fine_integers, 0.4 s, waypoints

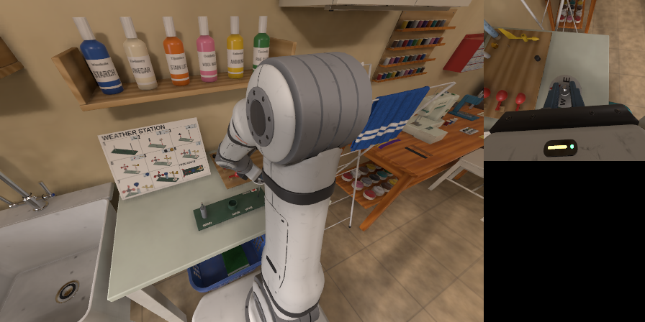R 447 -132 156, 17 -63 -76, -96 -27 0, 20. Base. Camera 2 120 660, 71 -27 -65, -36 -93 0
44728,-13166,15593,20759,-15792,7663,2010,0,0,0

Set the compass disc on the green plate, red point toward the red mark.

44767,-13082,7397,20783,-15801,7659,14,5,0,-1
